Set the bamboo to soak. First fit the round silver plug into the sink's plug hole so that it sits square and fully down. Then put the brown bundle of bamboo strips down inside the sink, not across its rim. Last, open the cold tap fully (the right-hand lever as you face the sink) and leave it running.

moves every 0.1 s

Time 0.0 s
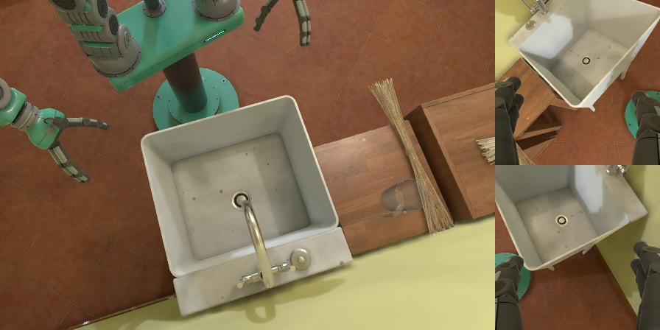C576 R403689303555579474482481403126t500425646i512574647m488574647e354611379 L524686383484573434419528551126t500575645i512426647m488426647e511618485

hold
R505502500500501500500t500506500i500494500m500494500
R512505499500502501500t500512500i500489500m500489500
R523510497500503502500t500511500i500489500m500489500
R533515495500505503500t500509499i500490499m500490499
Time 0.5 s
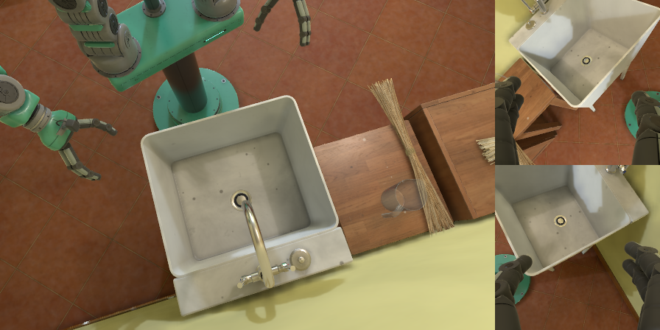C576 R410692302553581473479481404108t500437646i512562647m488562647e358611378 L524686383484573434419528551126t500575645i512426647m488426647e511618485

R542519492500507503500t500507500i500489500m500489500
R548522489499509502500t500506500i500489500m500489500
R551524488500510501500t500506500i500488500m500488500
R552525488500510501500t500506500i500489500m500489500
R552525488500510500500t500507500i500489500m500489500
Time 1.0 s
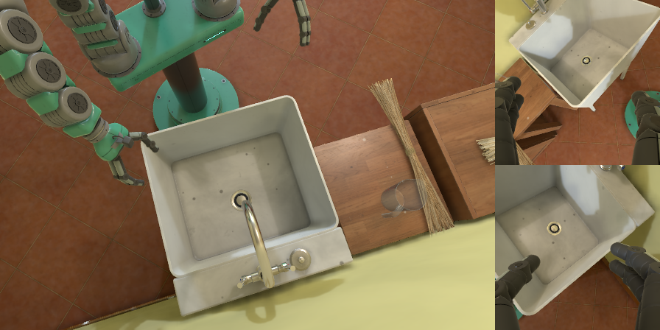C576 R434704295545583466465481408082t500446646i512545647m488545647e381612370 L524686383484574434419528551126t500575645i512426647m488426647e511618485

R552525488500509500500t500508500i500488500m500488500
R552525489501509500500t500509500i500488500m500488500
R552526490501508500500t500509500i500488500m500488500
R552527492501508499500t500509500i500488500m500488500
R552527493501508499500t500509500i500493500m500493500
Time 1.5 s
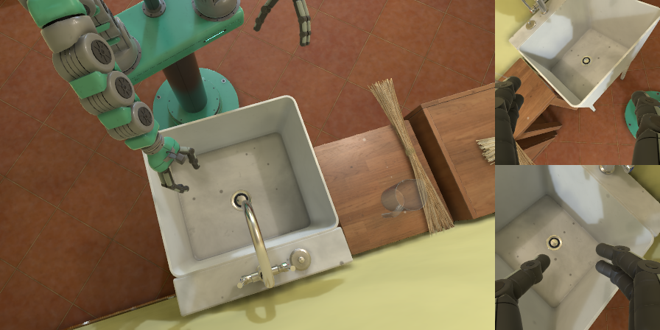C576 R460717290539584461452483414051t500460646i512528647m488528647e409619362 L524686383484573434419528551126t500575645i512426647m488426647e511618485

R551528493501508500500t500512500i500494500m500494500
R551528494501508501500t500512500i500496500m500496500
R552526493500508501500i500499500m500499500
R553524491499508501500t500508498i500492498m500492498
R553522489498508501500t500503500i500499500m500499500
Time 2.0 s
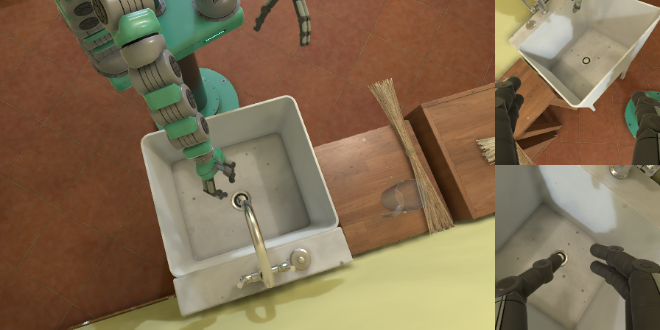C576 R486731285531585457441482421030t500474645i512521646m488521646e440632360 L524686383484574434419528551126t500575645i512426647m488426647e511618485

R554520486497508500500t500506498i500496499m500496499
R553517483497509500500t500501501i500502501m500502501
R553514480496510499500e538541495
R549511478495510499500t500499501e527535486
R545507475494509498500e519531478
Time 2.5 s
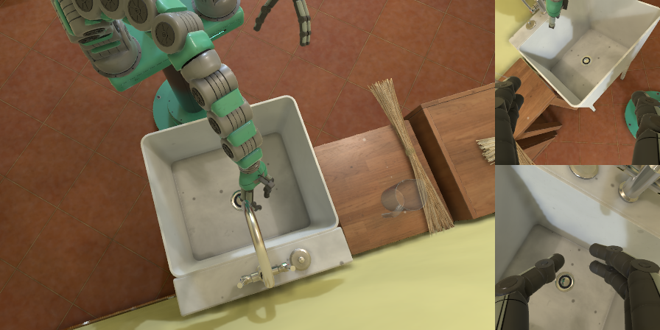C576 R511738275521582448429476434029t500476646i512522647m488522647e463652359 L524686383484573434419528551126t500575645i512426647m488426647e511618485

R541504474494509497500i500501500m500501500e513529472
R535503474495509497500e510527468
R530501473495509496500e510524467
R527501471495508496500e512523467
R526501469495508497500e516524469
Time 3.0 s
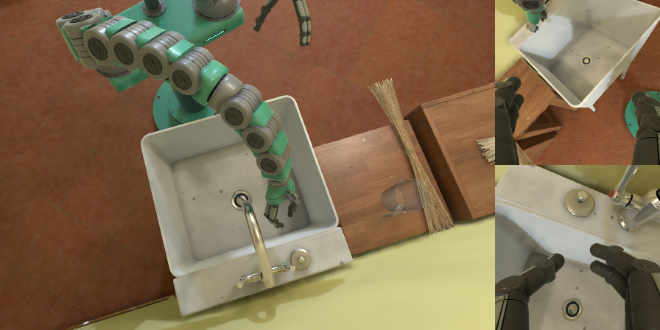C576 R528739261516577438419475448030t500476646i512523647m488523647e469666344 L524686383484573434419528551126t500575645i512426647m488426647e511618485

R525500466495509496500e519526470
R522500464495509496500e521528473
R521499462494508496500e523528477
R520497462494506496500e523528481
R516497470494503496500e516524487
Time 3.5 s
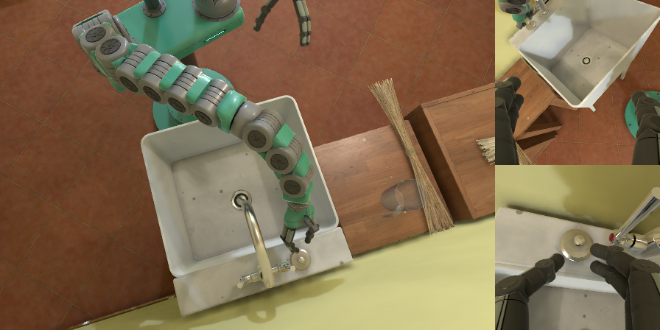C576 R539739242512571431411477461030t500476646i512523647m488523647e480680329 L524686383484573434419528551126t500575645i512426647m488426647e511618485

R510496480495501497500
R505496489
L500500500
R500500500499500500500
hold
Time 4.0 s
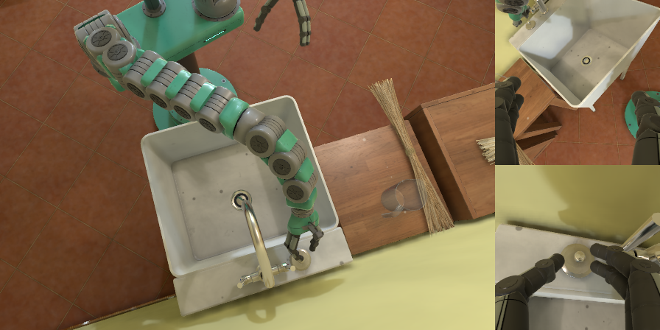C576 R541738238513568428410477462030t500476646i512523647m488523647e482685327 L524686383484573434419528551126t500575645i512426647m488426647e511618485

L500500500
R500502499
R500505496
R499510493
R499517489
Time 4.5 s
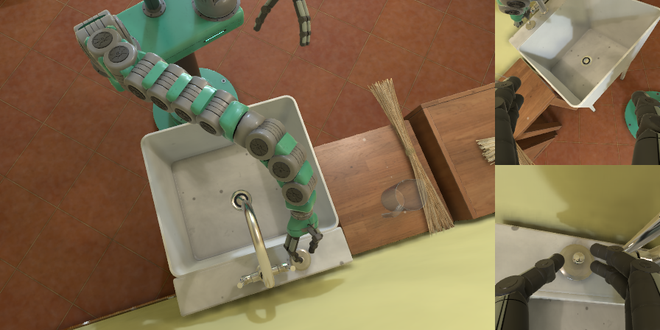C576 R540741236513568428411477462030t500476646i512523647m488523647e482688326 L524686383484573434419528551126t500575645i512426647m488426647e511618485

R499520488
R500518489
R500513492
R500514495
R500512497
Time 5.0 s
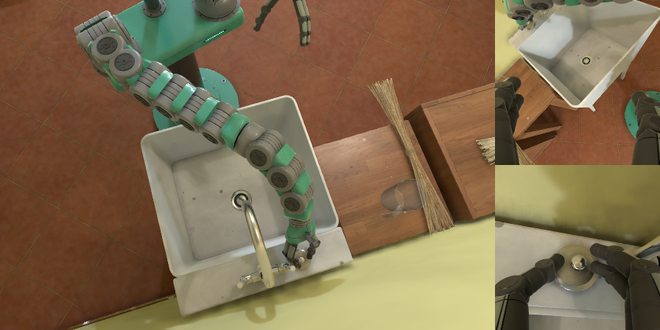C576 R540749232513568428410477462030t500476646i512523647m488523647e482697322 L524686383484573434419528551126t500575645i512426647m488426647e511618485

R500507499
hold
hold
Rt500501500i500499500m500499500 L501500500t500499500i500501500m500501500
Rt500507500i500493500m500493500 L505502499500499500500t500494500i500506500m500506500
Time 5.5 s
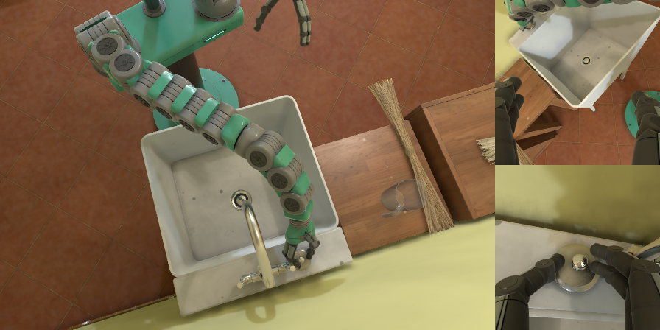C576 R540750232513568428410477462029t500476646i512522647m488522647e482698322 L524686383484573434419528551126t500574646i512427647m488427647e511618485

Rt500511500i500489500m500489500 L510506497501498501500t500488500i500512500m500512500
Rt500508497i500494498m500494498 L517510496502496501500t500489500i500512500m500512500
Rt500517493i500487495m500486495 L524512494502495501500t500490500i500511500m500511500
Rt500525486i500481491m500480490 L532516492502494501500t500493500i500511500m500511500
Rt500525486i500482491m500477489 L537519491503493502500t500495500i500511500m500511500
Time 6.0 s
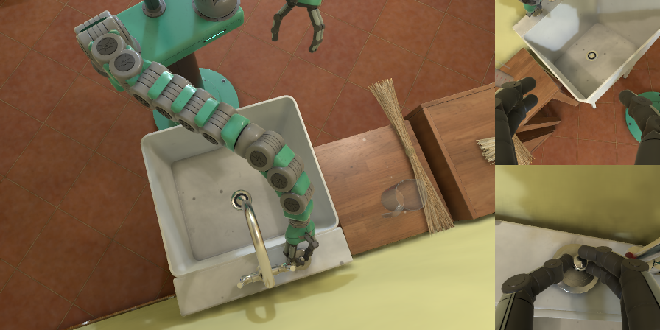C576 R540750232513568428410477462007t500488643i512506642m488517646e482698322 L536693380487575435414524546096t500559646i512445647m488445647e518619480

Rt500525486i500486494m500474488 L540519491503492501500t500495500i500511500m500511500
Rt500524487i500491497m500473488 L541519490503491501500t500494500i500511500m500511500
Rt500522489i500493498m500475489 L540521490503491501500t500492500i500511500m500511500
Rt500516493i500498500m500479492 L540521490503491501500t500491500i500511500m500511500
Rt500518491i500496499m500477490 L541521490503491501500t500491500i500512500m500512500
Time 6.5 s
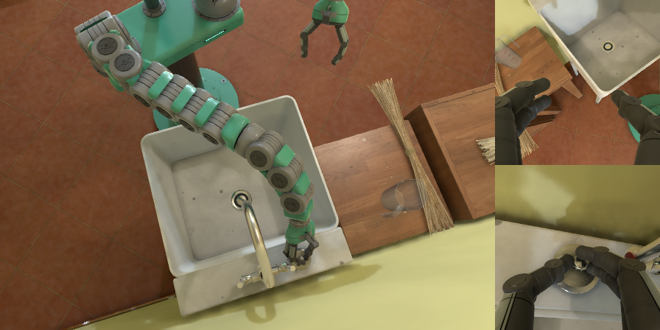C576 R540750232513568428411477462006t500488644i512506643m488517647e482698322 L557703374494578438408519534070t500548646i512462647m488462647e530622468

R500500500 L541520490503491501500t500491500i500505500m500505500
R499495503t500521489i500494498m500475489 L540520490503491501500t500491500i500505500m500505500
R499490508 L540520490503491501500t500491500i500503500m500503500
R498488517500498500500m500474488e490474509 L540519490503492501500t500500499i500502499m500502499
R497490524500495499500t500521489i500493497m500473488e487466515 L537520491503492501500t500492498i500509498m500509498
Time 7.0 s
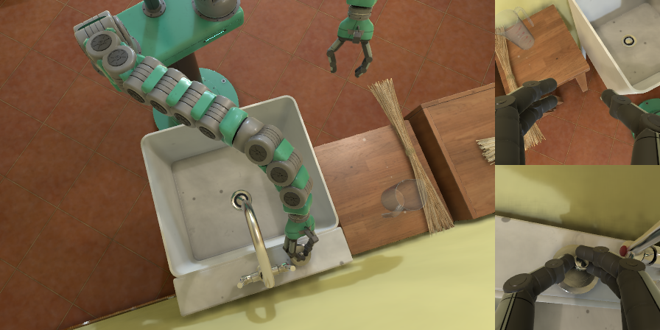C576 R540747237514568428411477460006t500488644i512506643m488517647e481692324 L577713369499582442403514522053t500538646i512468646m488468646e542627455

R495492530500493500500t500523487i500490496m500471486 L533518492502492500500t500496500i500501500m500501500
R494495534501493500500t500524487 L531516493502493500500t500495500
R493496536501493500500m500470486 L530514493502494501500
R490501539501491500500e489472533 L532516492502493501500
R488508544501488500500e486480538 L537519491503492501500t500499500
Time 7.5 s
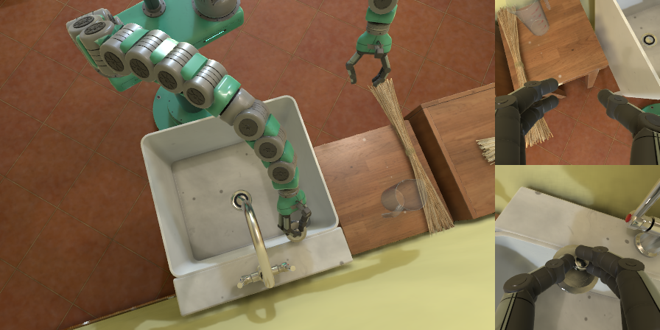C576 R536746255525568431418477448005t500489644i512505644m488517647e476674339 L594722365504584446401511511047t500533645i512469647m488469647e552633445

R484519536501486501500e485491532 L537519490503492501500
R483526525501485500500t500522488i500491496m500471486e490497521 L534519491503492501500
R483531516501485500500 L534517492502493500500
R481537514501484500500 L535518492502493501500
R479543514501483501500i500492496 L538519491502492501500
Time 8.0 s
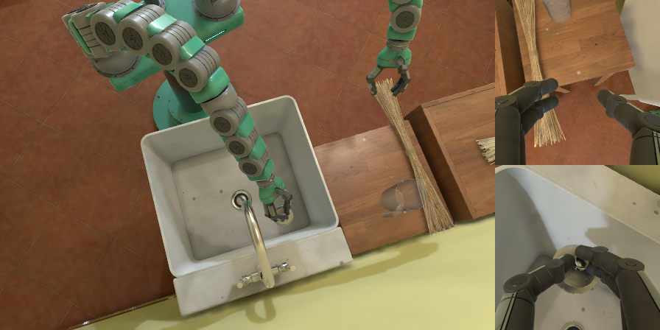C576 R527761267542568440435477428005t500489644i512505644m488517647e471672348 L613731360507587450400508499046t500532645i512469647m488469647e563641432

R478547515501483500500 L539519490503491501500
R478548515500483500500t500521489 L541521489503492501500
R477548515500482500500 L541521490503492501500
R478548515501482501500 L541521490502492500500
R478547514501482500500e480531470 L540520490502492500500
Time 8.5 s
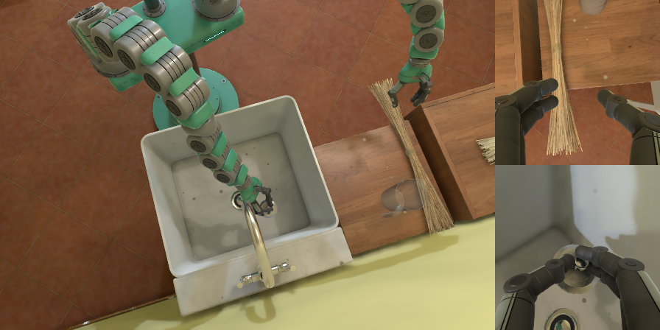C576 R517785276558568455459476412005t500488644i512505644m488517647e463680335 L633742355511589456401506486046t500532645i512469647m488469647e574656418

R478546513501483500500 L537519490502492501500
R480542512500484500500i500493497 L533518492502493500500
R483535509500487500500 L526515494501494500500
R488525506501490500500 L520509496501495499500
R492516503501493500500 L512507497
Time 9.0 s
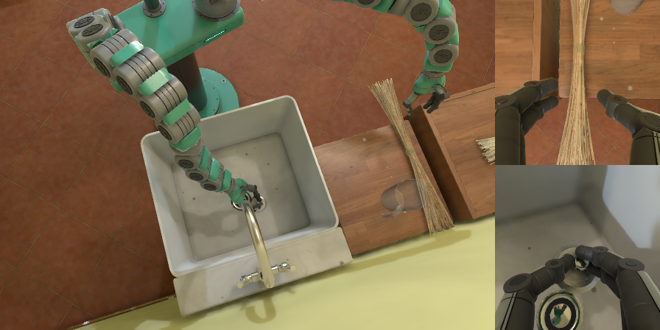C576 R509803282567568470480477405005t500489644i512505644m488517647e454695324 L647750352515591460403505476046t500532645i512469647m488469647e581672407

L505502498
hold
R500500500
L500500500
R498502501 L500502499
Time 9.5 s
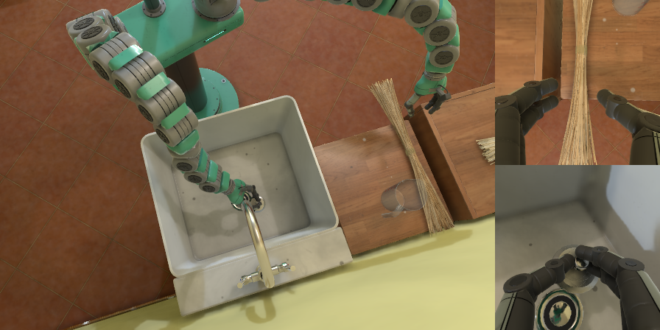C576 R508804282567568471482477404005t500489644i512505644m488517647e453697322 L648750351515591460403506475046t500532645i512469647m488469647e582673406

R494505503499500500500 L501507495499500501500
R488511505498500499500t500520490i500494497m500471485 L503514490
R482518508497500499500 L505523484498500501500
R476523510497500498500 L506529479
R472527512497500498500 L507536475497499501500
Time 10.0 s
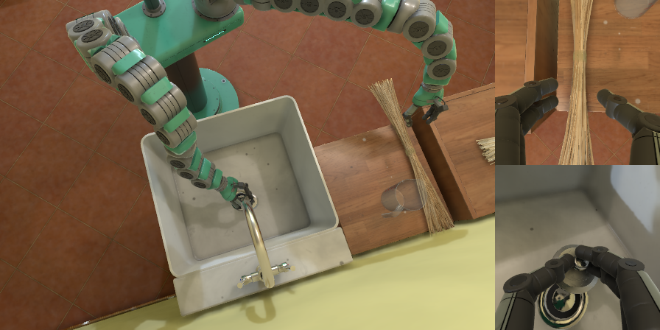C576 R500812285569565468481473405006t500488644i512505644m488517647e451703323 L650760344513590459403503475046t500532645i512469647m488469647e584683401

R471530513497500498500 L508539473497499501500
R479528510497500499500e494530501 L508536476497500501500
R487524505498500499500e495526499 L506533480497500501500
R495521503e496521497 L504529486
R497518501 L503523491498500500500
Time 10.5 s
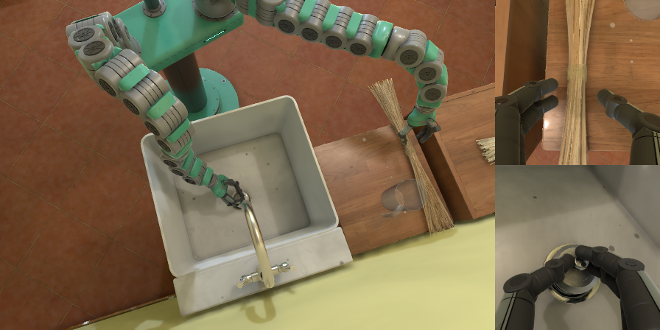C576 R492825289570563466481470406006t500488644i512505644m488517647e448717322 L652778333512589455403500475046t500532645i512469647m488469647e589709395

R499514500 L502519494
R500511499 L502520495e505512501
R500511500 L501519497e505507502
R500510500 L501514499e504507502
R499509501t500523487i500488494m500476490 L500508499e501504500
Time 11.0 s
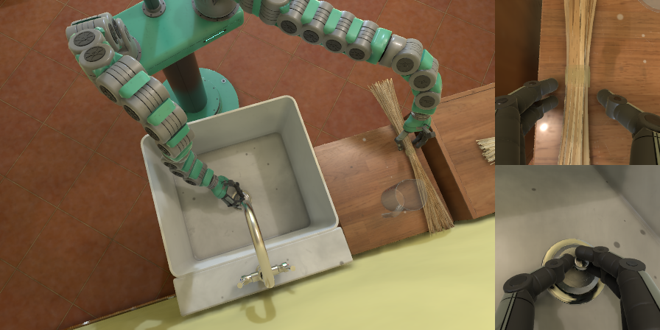C576 R492828289570562466481470407006t500488644i512505643m488517646e447722321 L653786332512588454403500475046t500532645i512469647m488469647e591716395

Rt500525486i500487494m500475489 Le500501500
hold
hold
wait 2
L500500499
hold
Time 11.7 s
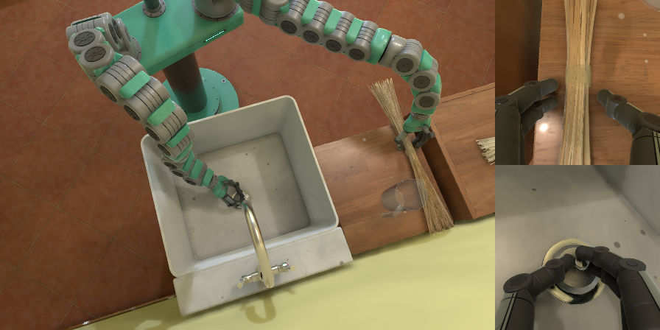C576 R492828289570562465481470407005t500489644i512506643m488517647e447722321 L653786331512588454403500475046t500532645i512469647m488469647e591716395

hold
hold
R499506500t500515492i500492496m500484494 Lt500496500i500505500m500505500
R499503500t500503499i500498499m500497499 Lt500495500
R499501500t500499500i500501500m500501500 Lt500495500i500505500m500505500
R499499500t500499500i500502500m500501500 Lt500495500i500505500m500505500
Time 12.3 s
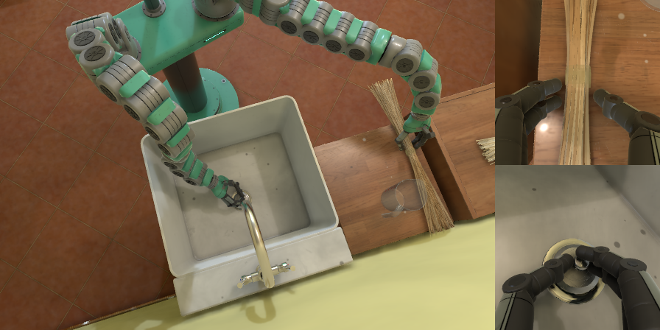C576 R492828289570563466481470406009t500487644i512506643m488519647e447721321 L653786331512588454403500475036t500527645i512474647m488474647e591717395

R499496500t500498500i500503500m500501500 Lt500495500i500505500m500505500
R499494500t500498500i500503500m500502500 Lt500495500i500505500m500505500
R500491500501502500500t500492500i500511501m500507499 Lt500495500i500505500m500505500
R500488500503504499500t500487501i500517503m500510500 L500500499t500495500i500505500m500502500
R501482499505508497500t500488501i500516503m500507500 Lt500495498i500504498m500505498
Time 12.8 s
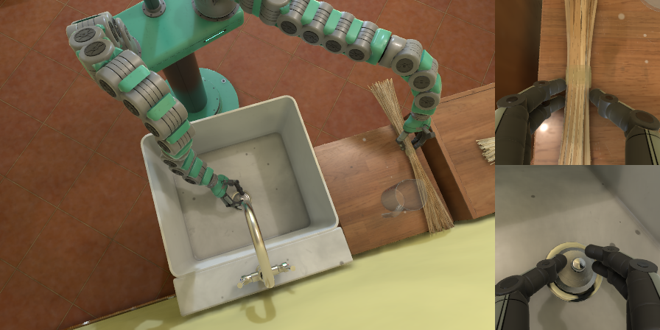C576 R492824289569563465477473406029t500476645i512520645m488527647e448718322 L653786331512588454403500475027t500522646i512479647m488478647e591717395

R501476497507510496500m500503500 Lt500483493i500513495m500514495
R501472495508513496500i500505501 Lt500473487i500521491m500522491
R501470493509515495500i500503501 L500499501t500471486i500523491m500523491
R502468490509515494500e499468503 L500492502i500523491m500524490
R503466487509515494500 L499484503
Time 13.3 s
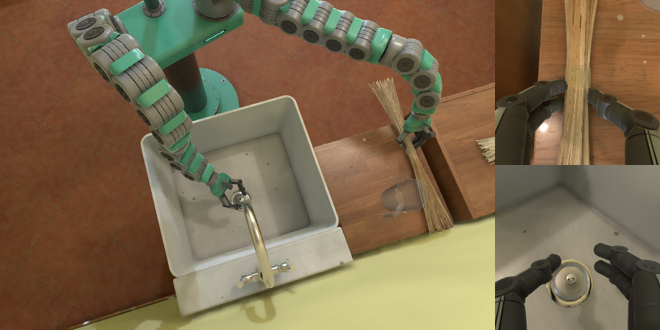C576 R492809285565563458453490412039t500472645i512527647m488528647e448704323 L653784331512588454403500475023t500520645i512480646m488479646e591716395

R502467485509515494500 L499471505
R502467484509516494500 L498461507
R501467482509516494500 L498451510
R502467481509515494500 L498448512
R501467480509515494500 L498445514
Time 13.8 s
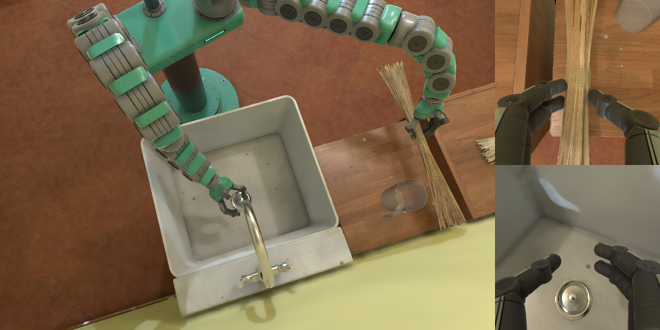C576 R493792276560563451431510428039t500472645i512528647m488528647e442687322 L652762336512588454403500475023t500520645i512480646m488479646e589695398

R502466478509515494500 L497447515
R501467478510515495500 L498445515
R501467478510515494500e490472500 L499445516
R501465479510515494500e492473502 L495446515
R500466479510515495500e492474502 L490448514
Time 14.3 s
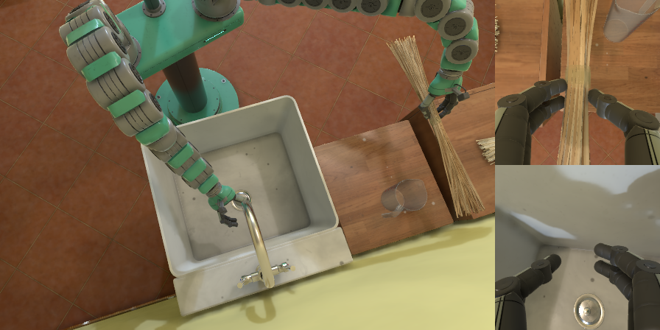C576 R493774265553566447417529452039t500472645i512528647m488528647e436673321 L650735344512588454403500475023t500520645i512480646m488479646e586675404

R500467479509514495500 L480458512500503500500
R501470481509513495500 L471467510500506500500
R500472482509512495500 L462477507501508501500
R501471481509512495500 L457486504501508501500
R501469479509513495500 L452495502500509500500
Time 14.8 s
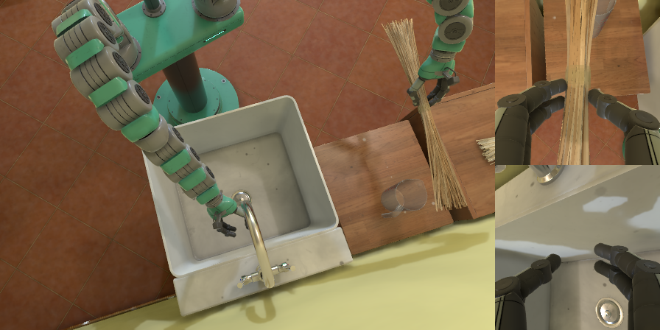C576 R493759255547570447412543478039t500472645i512528647m488528647e432662321 L632722348507588454401500486023t500520645i512480646m488479646e575652412

R501468480510513495500 L449497501500510500500
R501466479511514495500 L448497501500510501500
R501466479511514494500 L452498500500509501500
R502466478511514494500 L459500500500508501500
R501467478511514494500 L470498500500506500500
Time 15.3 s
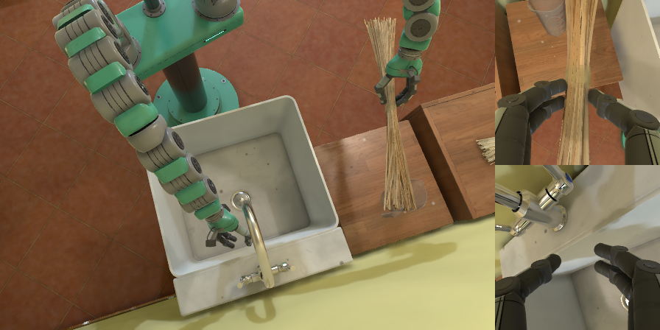C576 R493742244542576450416553509039t500472645i512528647m488528647e434652321 L608722349500588452400501501023t500520645i512481646m488479646e562639419

R502468477511514494500 L481499500501504501500
R502469477511514493500 L491500500501502501500
R502470476510513493500
R501473475510513494500
R499476475511514494500
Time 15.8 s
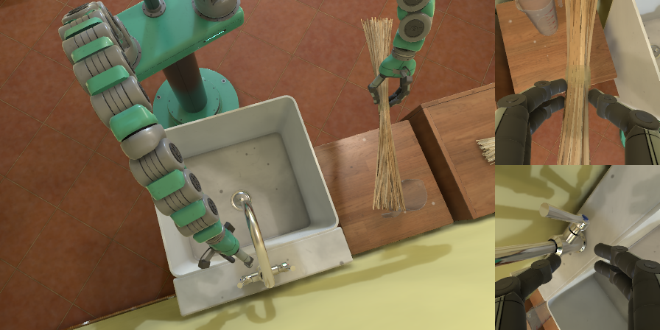C576 R493727232539580455428557539039t500472645i512528647m488528647e436649316 L605722349498589453400500504023t500520645i512480646m488479646e560638419

R498477474511514494500
R497481474510514494500
R497488475509512494500
R496491479508510495500
R495496485506508496500
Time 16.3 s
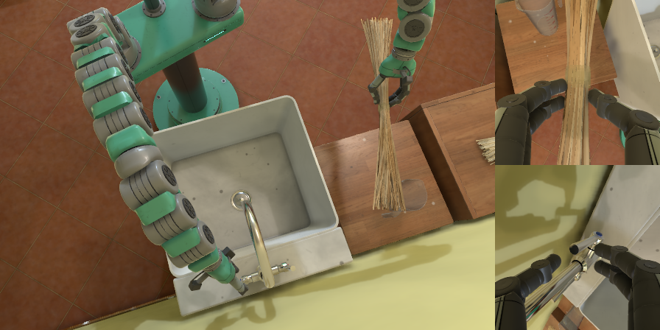C576 R492720220538584461444555562039t500472645i512528647m488528647e436655305 L605722349498588453400500504023t500520645i512481646m488479646e560638419

R496499491503505498500
R498499496501502499500
hold
hold
R500501500 L492500498500502500500
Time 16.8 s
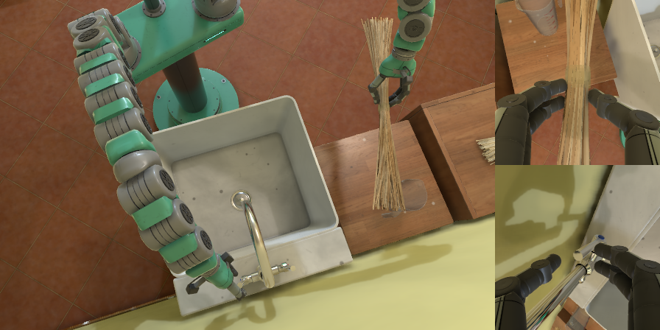C576 R491719219538584461447555565039t500472645i512528647m488528647e435657303 L605722349498588453400500504023t500520645i512480646m488479646e560638419

L483501495500503500500
L472503491500505501500
L463504489500507501500
L453506486501508501500
L448507484501509501500
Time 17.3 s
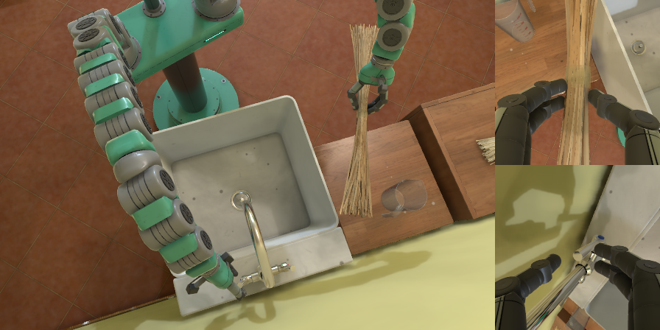C576 R491719219538584461447555565039t500472645i512528647m488528647e435657303 L586724343493589455401499514023t500520645i512481646m488479646e553635417

L447507483501510501500
L445507484501510502500
L446506484501509501500
L446506483501509501500
L446507483501510502500
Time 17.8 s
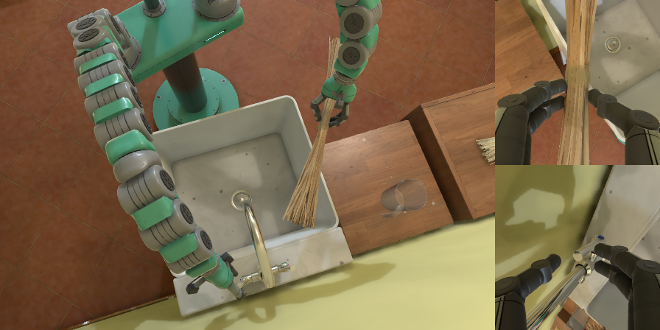C576 R491719219538584461447555565039t500472645i512528647m488528647e435657303 L558728335484590459405497531023t500520645i512481646m488479646e540632410

L447506483500510502500
L447506483500510502500
L446507483501510501500
L447509481501510501500
L448510479501509501500
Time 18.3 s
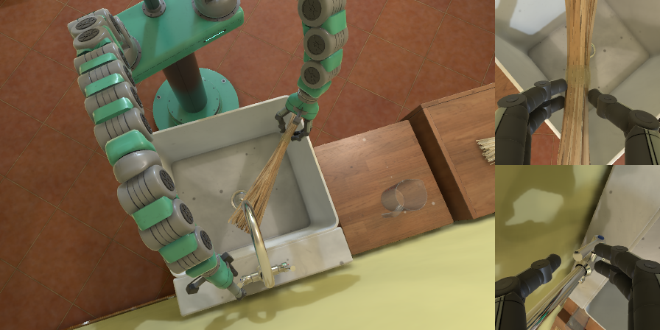C576 R491719219538584461447555565039t500472645i512528647m488528647e435657303 L530732327476590463412495547023t500520645i512481646m488479646e528632401

L451512475502507501500
L453515472503506500500
L456518468504504500500
L458521467504503499500
L461524466504502499500
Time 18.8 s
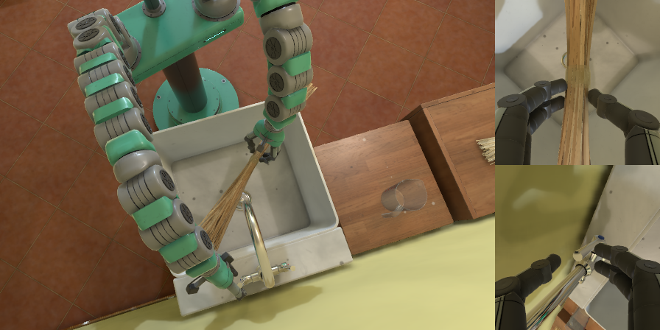C576 R491719219538584460447555565039t500472645i512528647m488528647e435657303 L506741312474592472416492554023t500520645i512481646m488479646e512638382

L463526466503502499500
L471534472503501499500
L479540480
L488545488500500500500
L494548493
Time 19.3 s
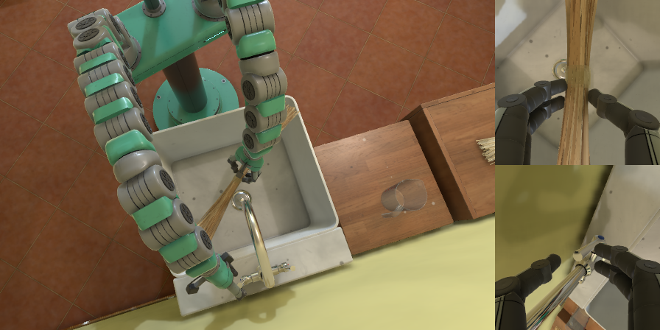C576 R491719219538584460447555565039t500472645i512528647m488528647e435657303 L494761301474594477417491555023t500520645i512481646m488479646e502652365

L498549495
L499550498
L500548499498500501500
L500546500496500502500
L502546502495499503500
